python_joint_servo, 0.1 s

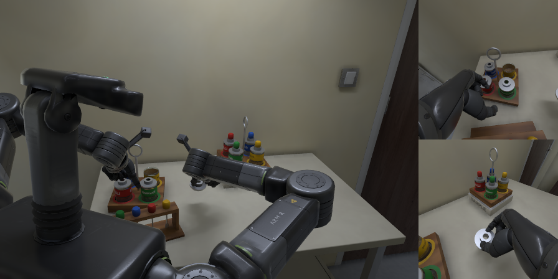R joints 104 28 -97 104 -133 72 -52, 594 -21 105, 29 48 -83, 86 -52 0, 14, tips 15 25 124, 15 64 125, 7 45 63, -10 42 56, -22 41 51. L joints 125 38 -104 130 70 -99 153, 459 148 149, 33 -22 -92, -56 -83 0, 29, tips 14 -16 124, 15 -78 126, 6 -43 74, -10 -40 66, -21 -39 59. Torso joints 201. Base. Camera -221 -315 649, 87 28 -41, 32 -95 3
right.servo_j([1.821, 0.485, -1.690, 1.816, -2.326, 1.256, -0.899])
right.gripper.move(0.014)
right.move_thumb(0.015, 0.025, 0.124)
right.move_index(0.015, 0.064, 0.125)
right.move_middle(0.007, 0.045, 0.063)
right.move_ring(-0.010, 0.042, 0.056)
right.move_little(-0.022, 0.041, 0.051)
left.servo_j([2.187, 0.657, -1.821, 2.271, 1.226, -1.727, 2.666])
left.gripper.move(0.029)
left.move_thumb(0.014, -0.016, 0.124)
left.move_index(0.015, -0.078, 0.126)
left.move_middle(0.006, -0.043, 0.074)
left.move_ring(-0.010, -0.040, 0.066)
left.move_little(-0.021, -0.039, 0.059)
torso.move(0.201)
base.move(0.000, 0.000, 0.000)

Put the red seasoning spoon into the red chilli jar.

right.servo_j([1.819, 0.380, -1.680, 1.697, -2.297, 1.127, -1.003])
right.gripper.move(0.000)
right.move_thumb(0.016, 0.045, 0.119)
right.move_index(0.018, 0.044, 0.119)
right.move_ring(-0.011, 0.042, 0.056)
right.move_little(-0.021, 0.040, 0.052)
left.servo_j([2.197, 0.561, -1.778, 2.320, 1.262, -1.693, 2.671])
left.move_thumb(0.015, -0.016, 0.124)
left.move_middle(0.006, -0.044, 0.074)
left.move_ring(-0.010, -0.040, 0.065)
left.move_little(-0.021, -0.040, 0.058)
torso.move(0.202)
